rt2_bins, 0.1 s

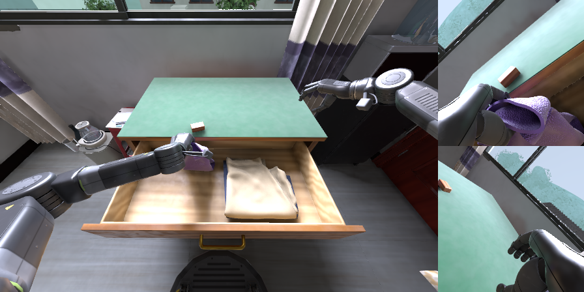R 684 -364 289, 35 22 -91, 64 66 40, 54, tips 15 13 124, 21 81 125, 4 81 125, -13 82 121, -27 84 110. L 559 121 146, 28 0 -96, -96 -3 -28, 5, tips 18 -43 121, 27 -63 126, 4 -62 126, -13 -57 123, -28 -58 109. Base. Head 0 39. Camera 171 -1 631, 65 0 -76, 0 -100 0

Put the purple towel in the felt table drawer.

0 128 128 128 128 128 128 112 128 128 128 128 128 128 128 128 128 128 128 128 128 128 128 123 128 122 128 128 128 255 128 128 128 128 128 128 128 128 128 128 128 128 128 128 128 128 128 128 128 128
